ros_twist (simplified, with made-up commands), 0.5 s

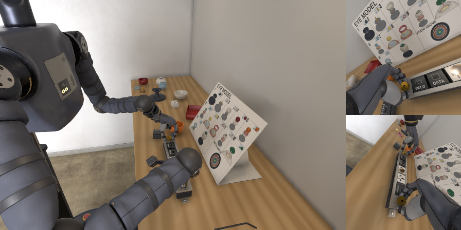R 481 -110 61, 0 -1 -100, 18 98 -1, 19, tips 15 31 123, 24 66 125, 6 64 124, -10 41 57, -22 42 51. L 441 173 60, 0 -1 -100, -93 -37 1, 19, tips 15 -30 124, 23 -64 124, 6 -64 124, -10 -41 57, -22 -42 51. Base. Camera 415 -594 610, 5 87 -49, 100 -6 -1

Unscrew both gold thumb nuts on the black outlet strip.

right_twist: {linear: {x: 0.000, y: 0.000, z: 0.001}, angular: {x: 0.01, y: 0.00, z: 0.61}}
right_gripper: {position: 0.019}
right_thumb: {thumb_x: -0.002, thumb_y: -0.049, thumb_z: 0.018}
right_index: {index_x: 0.003, index_y: 0.025, index_z: 0.007}
right_middle: {middle_x: 0.001, middle_y: 0.022, middle_z: 0.008}
right_ring: {ring_x: 0.001, ring_y: 0.000, ring_z: -0.001}
right_little: {little_x: 0.000, little_y: 0.000, little_z: 0.000}
left_twist: {linear: {x: -0.001, y: 0.001, z: 0.001}, angular: {x: 0.00, y: 0.00, z: 0.63}}
left_gripper: {position: 0.019}
left_thumb: {thumb_x: -0.008, thumb_y: 0.052, thumb_z: 0.019}
left_index: {index_x: 0.003, index_y: -0.024, index_z: 0.007}
left_middle: {middle_x: 0.000, middle_y: -0.022, middle_z: 0.008}
left_ring: {ring_x: 0.001, ring_y: 0.002, ring_z: 0.000}
left_little: {little_x: 0.000, little_y: 0.000, little_z: 0.000}
cmd_vel: {linear: {x: 0.000, y: 0.000}, angular: {z: 0.000}}
